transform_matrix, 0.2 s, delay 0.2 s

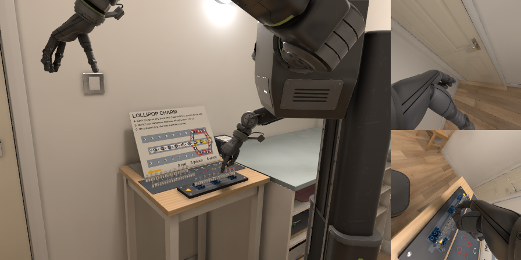R 173 -360 73, 3 -22 -97, 77 63 -12, 0, tips 27 66 80, 24 92 102, 5 34 54, -8 32 49, -19 31 46. L 568 71 461, 0 0 -100, -100 0 0, 81, tips 13 10 103, 18 -89 104, 3 -89 105, -11 -90 102, -24 -88 86. Base. Camera 238 682 466, 7 -97 -23, -100 -8 1
right matrix: -0.642 0.766 0.035 0.173 0.742 0.632 -0.221 -0.360 -0.191 -0.116 -0.975 0.073; gripper: 0.000; thumb: 0.027 0.066 0.080; index: 0.024 0.092 0.102; middle: 0.005 0.034 0.054; ring: -0.008 0.032 0.049; little: -0.019 0.031 0.046
left matrix: 0.000 -1.000 -0.002 0.568 -1.000 0.000 0.001 0.071 -0.001 0.002 -1.000 0.461; gripper: 0.081; thumb: 0.013 0.010 0.103; index: 0.018 -0.089 0.104; middle: 0.003 -0.089 0.105; ring: -0.011 -0.090 0.102; little: -0.024 -0.088 0.086
base: 0.000 0.000 0.000

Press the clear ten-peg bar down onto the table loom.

right matrix: -0.639 0.767 0.057 0.167 0.726 0.626 -0.286 -0.369 -0.255 -0.141 -0.957 0.043; index: 0.024 0.092 0.101; ring: -0.009 0.032 0.050; little: -0.018 0.031 0.047
left matrix: 0.000 -1.000 -0.001 0.568 -1.000 0.000 0.001 0.071 -0.001 0.001 -1.000 0.461
